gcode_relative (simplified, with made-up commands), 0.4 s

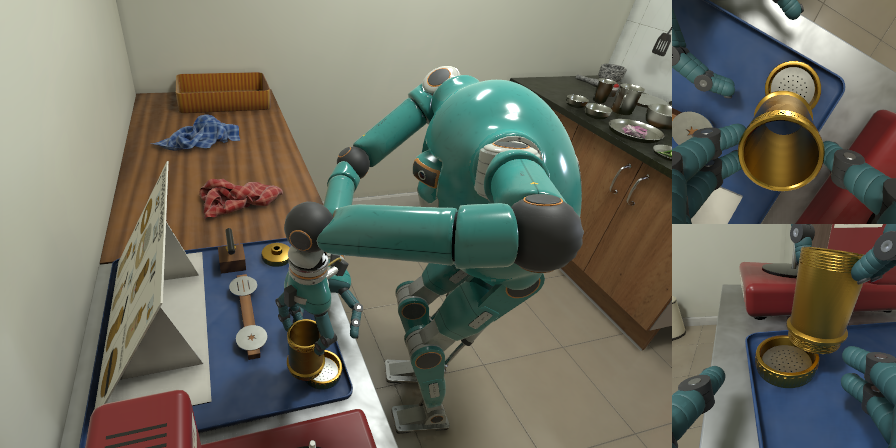R 405 367 53, 7 95 -29, 99 -4 13, 91, tips 0 -55 145, 12 53 147, -12 53 147. L 448 447 131, -1 0 -100, -62 79 0, 55, tips 0 35 145, 12 -37 146, -12 -37 146. Camera 463 943 737, -8 -80 -59, -100 5 7

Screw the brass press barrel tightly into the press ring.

T1 G91 G1 X4.0 Y38.0 Z-17.7 A-0.2 B0.5 C0.1 S91.9
T2 G91 G1 X-29.0 Y-8.3 Z3.3 A0.3 B0.3 C11.8 S40.0
